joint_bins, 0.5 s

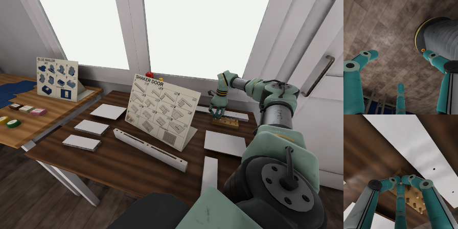R joints 95 84 -106 64 -114 97 -94, 353 -705 38, 0 0 -100, -72 -69 0, 3, tips 0 -9 146, 9 5 146, -9 5 146. L joints 112 87 -90 121 -130 144 -100, 302 442 197, -7 -1 -100, 16 -99 0, 104, tips 0 60 147, 52 -30 147, -52 -30 146. Torso joints 276. Base. Head -44 38. Camera 86 -61 544, 57 -55 -62, -69 -72 0

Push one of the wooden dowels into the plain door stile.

136 130 131 131 117 141 124 0 128 128 128 128 128 128 128 128 128 128 128 128 128 128 128 128 188 128 128 128 128 128 128 128 128 128 128 128 128 128 128 128
